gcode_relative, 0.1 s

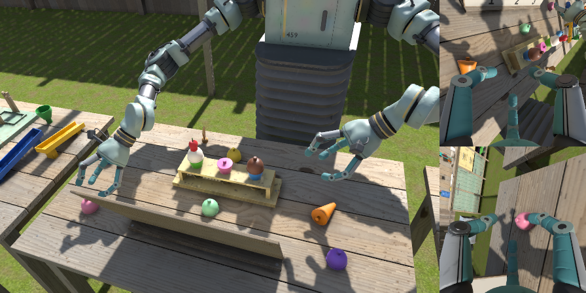R 719 -465 77, 73 -38 -57, -51 27 -82, 61, tips 0 -38 147, 34 19 147, -33 19 146. L 520 128 160, 17 -69 -70, 17 -68 71, 63, tips 0 39 146, 34 -20 147, -34 -20 147. Base. Camera 1128 149 732, -68 -33 -66, -37 93 -8

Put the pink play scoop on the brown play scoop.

T1 G91 G1 X-0.1 Y-0.5 Z-0.7 A0.0 B0.0 C0.0 S60.4
T2 G91 G1 X0.0 Y0.0 Z0.0 A0.0 B0.0 C0.0 S62.1
